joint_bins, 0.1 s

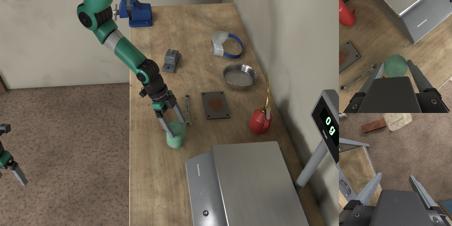R joints -14 40 14 0 -55 14, 383 -105 102, 0 0 -100, 0 -100 0, 80. L joints 73 -36 95 -2 -32 4, 40 344 90, 12 45 -88, 97 -25 0, 69. Torso joints 602. Base. Camera 725 500 971, -64 -17 -75, -26 97 0

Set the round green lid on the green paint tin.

128 128 128 128 128 128 255 126 128 128 126 128 131 254 128 128 128 128
